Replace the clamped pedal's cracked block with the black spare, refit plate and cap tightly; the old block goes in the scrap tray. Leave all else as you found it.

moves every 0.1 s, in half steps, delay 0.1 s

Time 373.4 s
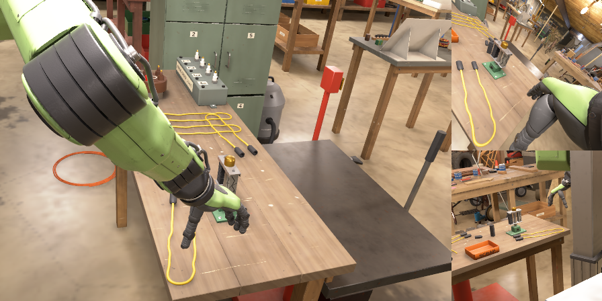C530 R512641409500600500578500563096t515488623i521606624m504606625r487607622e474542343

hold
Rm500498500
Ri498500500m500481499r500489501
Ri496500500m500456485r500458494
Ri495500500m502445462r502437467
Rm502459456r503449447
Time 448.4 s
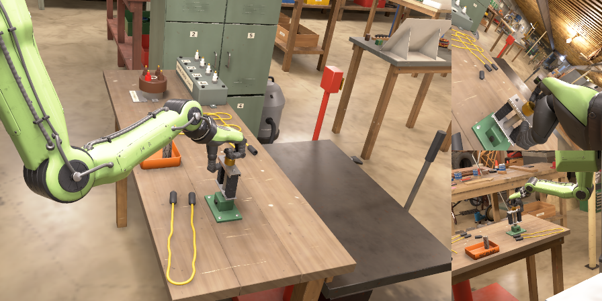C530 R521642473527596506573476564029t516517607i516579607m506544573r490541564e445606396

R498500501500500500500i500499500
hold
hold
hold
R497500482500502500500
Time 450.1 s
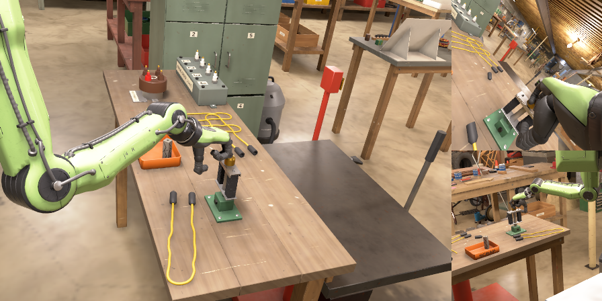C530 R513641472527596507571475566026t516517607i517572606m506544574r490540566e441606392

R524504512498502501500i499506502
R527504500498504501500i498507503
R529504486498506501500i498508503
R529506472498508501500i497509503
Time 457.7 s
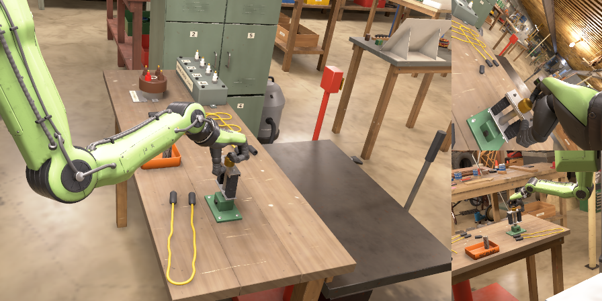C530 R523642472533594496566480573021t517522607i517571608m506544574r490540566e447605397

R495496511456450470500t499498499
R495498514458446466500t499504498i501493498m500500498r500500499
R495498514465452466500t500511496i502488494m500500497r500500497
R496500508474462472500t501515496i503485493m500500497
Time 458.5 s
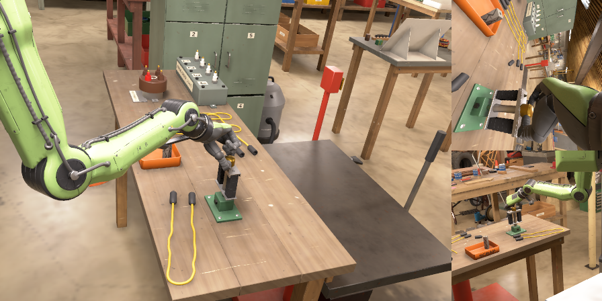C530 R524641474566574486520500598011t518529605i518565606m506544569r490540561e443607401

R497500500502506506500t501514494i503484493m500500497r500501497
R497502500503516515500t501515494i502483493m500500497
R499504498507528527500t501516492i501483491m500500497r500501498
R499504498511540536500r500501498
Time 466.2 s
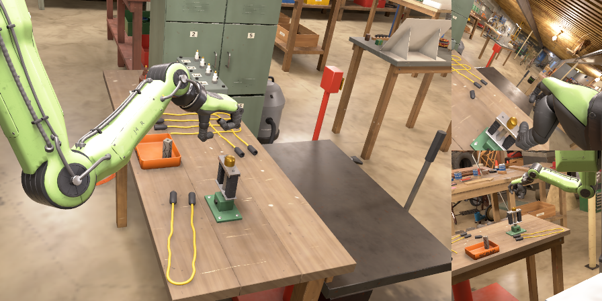C530 R513618471528595516578468554028t517517607i516577607m506543575r490540566e447604388

hold
R498500501
R500500500500500500500
R500500500
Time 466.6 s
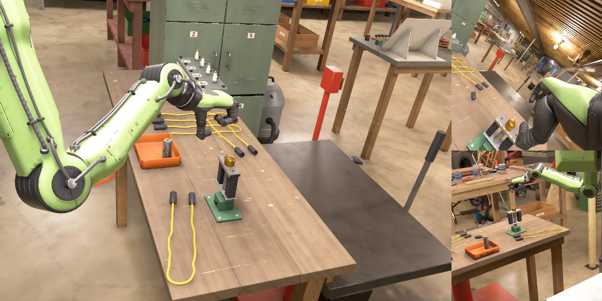C530 R513617471530594516575466556028t517517607i516577607m506543575r490540566e447603387

hold
hold
hold
hold
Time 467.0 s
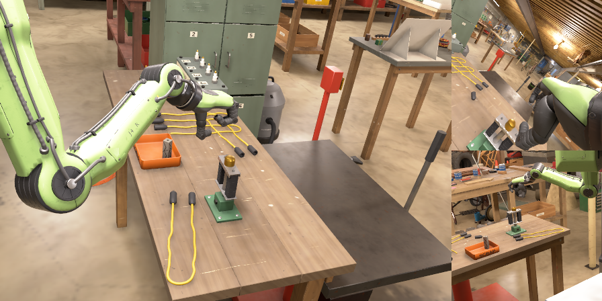C530 R513617471530594516575466556028t517517607i516577607m506543575r490540566e446603387

hold
hold
hold
hold
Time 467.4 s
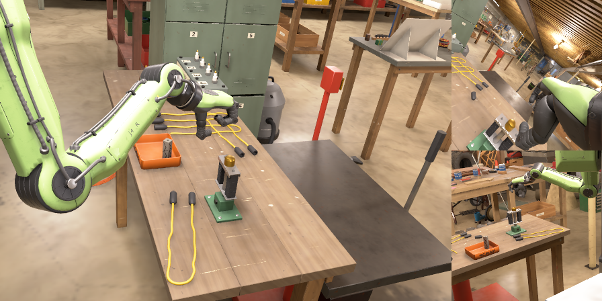C530 R513617471530594516575466556028t517517607i516577607m506543575r490540566e446603387

hold
hold
hold
hold
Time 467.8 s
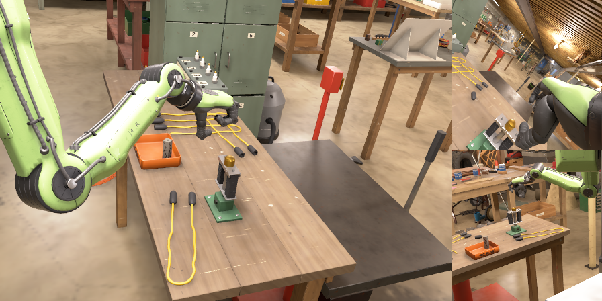C530 R513617471530594516575466556028t517517607i516577607m506543575r490540566e446603387

done
